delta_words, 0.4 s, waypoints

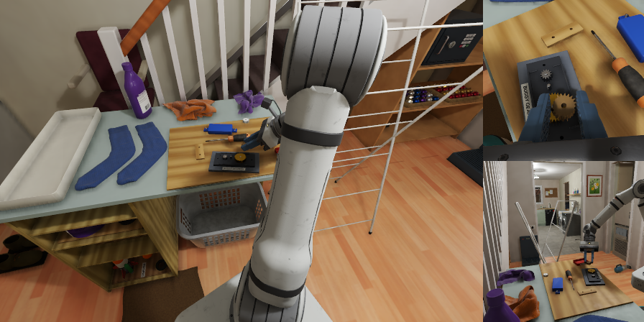R 18 477 567, -74 65 19, 25 1 97, 28. Camera 567, 0 70 71, 100 0 0

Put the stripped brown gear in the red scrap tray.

R right 115 down 13 away 17 cw 5 close 2
